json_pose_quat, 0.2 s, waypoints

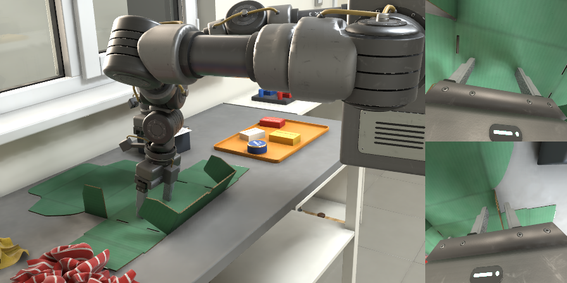R 682 -108 61, 2 3 -100, -8 -100 -3, 35. L 579 59 16, 21 -2 -98, -8 -100 0, 89. Base. Camera -43 932 547, 44 -83 -34, -89 -45 -4
{"right": {"position": [0.682, -0.108, 0.061], "rotation": [0.013, -0.999, 0.039, -0.009], "gripper": 0.035}, "left": {"position": [0.579, 0.059, 0.016], "rotation": [0.004, 0.994, -0.038, 0.106], "gripper": 0.089}, "base": [0.000, 0.000, 0.000]}

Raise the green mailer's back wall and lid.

{"right": {"position": [0.687, -0.110, 0.062], "rotation": [-0.001, -0.999, 0.036, 0.000]}, "left": {"position": [0.580, 0.059, 0.003], "rotation": [0.005, 0.994, -0.038, 0.105], "gripper": 0.090}}
